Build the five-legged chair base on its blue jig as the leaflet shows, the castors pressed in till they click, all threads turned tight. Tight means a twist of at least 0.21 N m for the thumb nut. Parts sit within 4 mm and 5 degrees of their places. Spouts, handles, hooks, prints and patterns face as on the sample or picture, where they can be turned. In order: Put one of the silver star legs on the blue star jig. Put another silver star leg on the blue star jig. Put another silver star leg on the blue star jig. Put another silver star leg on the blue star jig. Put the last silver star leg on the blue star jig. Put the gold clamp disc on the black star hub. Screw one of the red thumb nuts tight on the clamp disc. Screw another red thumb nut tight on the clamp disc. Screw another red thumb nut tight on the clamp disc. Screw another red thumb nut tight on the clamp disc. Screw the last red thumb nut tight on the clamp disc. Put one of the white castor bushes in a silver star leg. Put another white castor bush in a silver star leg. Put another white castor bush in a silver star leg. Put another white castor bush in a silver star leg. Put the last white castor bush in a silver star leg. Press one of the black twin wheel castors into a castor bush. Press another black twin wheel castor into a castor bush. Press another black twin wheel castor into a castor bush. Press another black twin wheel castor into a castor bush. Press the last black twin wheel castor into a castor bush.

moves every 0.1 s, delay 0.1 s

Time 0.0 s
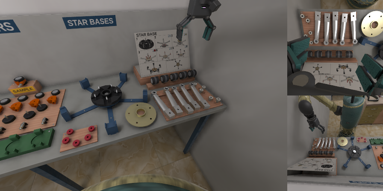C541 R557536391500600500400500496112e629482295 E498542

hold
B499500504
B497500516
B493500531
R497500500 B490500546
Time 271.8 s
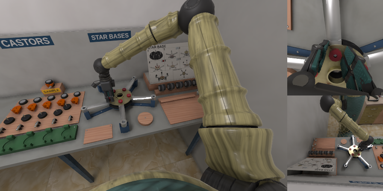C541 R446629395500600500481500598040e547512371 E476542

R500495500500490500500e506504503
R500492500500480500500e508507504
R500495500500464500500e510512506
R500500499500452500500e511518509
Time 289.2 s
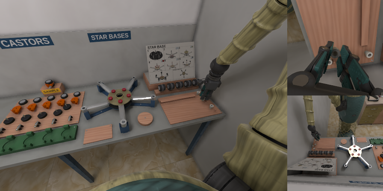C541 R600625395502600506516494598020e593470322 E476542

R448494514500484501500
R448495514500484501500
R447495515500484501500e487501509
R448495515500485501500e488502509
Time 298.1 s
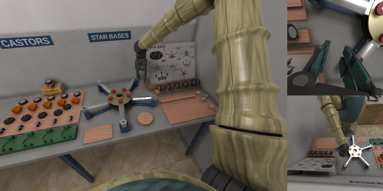C541 R504618432502600498401502512032e567491355 E476542

R551501494499505499500e531494489
R551501494500505499500e531495488
R552501494500506498500e531496488
R553501494500506498500
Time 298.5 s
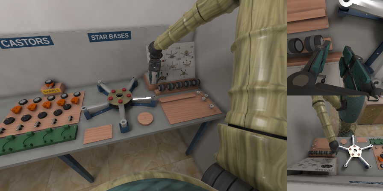C541 R527618430502600498402503520032e581489350 E476542

R552500494500506499500
R552501493500506499500e531499486
R552501494500505499500
R552501494499505499500
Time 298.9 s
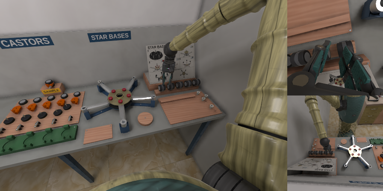C541 R548619428503600498404504528032e592488345 E476542

R552501494499506499500e526500486
R551500494500506498500e526501486
R552500494500506498500e525502485
R552501495500506499500e524503485
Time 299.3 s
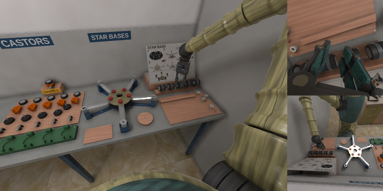C541 R574620425504600497407505537032e608489337 E476542

R552501495500506499500e523503486
R551501494500505498500e522503486
R551502493500505498500e521504487
R551504494500506499500e520506488
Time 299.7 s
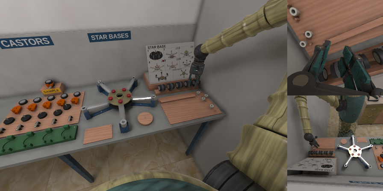C541 R597621422505600497411506545032e619491330 E476542

R550507495500506499500e519508490
R547512495500506499500e514508495
R535514496500505498500e499501503
R520515497500504498500e490499509
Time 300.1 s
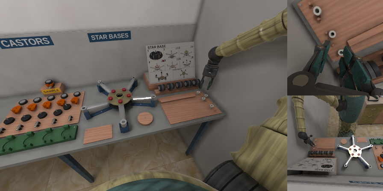C541 R617624420504600496415506552032e625494327 E476542

R507511498e492500508
R501503498500501499500
R498498499
hold
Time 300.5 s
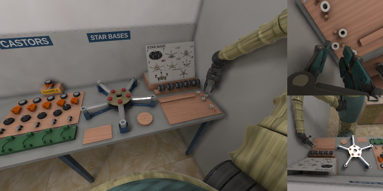C542 R622630419505600496417507556032e621494329 E476542

hold
R500500500
hold
R502502500
